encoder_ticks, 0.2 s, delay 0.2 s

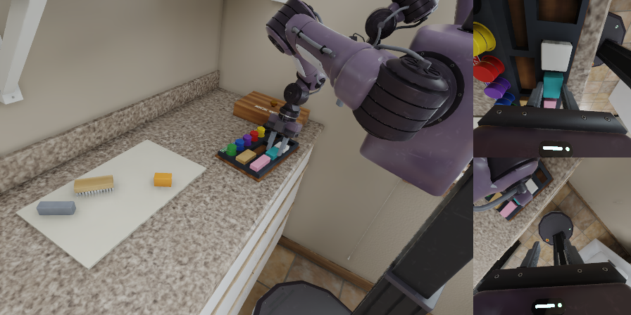R joints 151 31 -110 143 -54 41 -131, 268 -81 291, 0 0 -100, -39 -92 0, 48. L joints 99 -13 -127 77 -71 20 98, 428 -11 47, -5 29 -96, -98 -19 0, 35. Torso joints 867. Base. Camera -37 670 577, 56 -59 -59, -65 -75 13
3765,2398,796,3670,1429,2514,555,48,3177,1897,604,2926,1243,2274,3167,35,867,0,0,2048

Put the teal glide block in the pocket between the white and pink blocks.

3765,2398,795,3669,1429,2514,555,48,3167,1895,598,2917,1247,2270,3164,1,867,0,0,2048
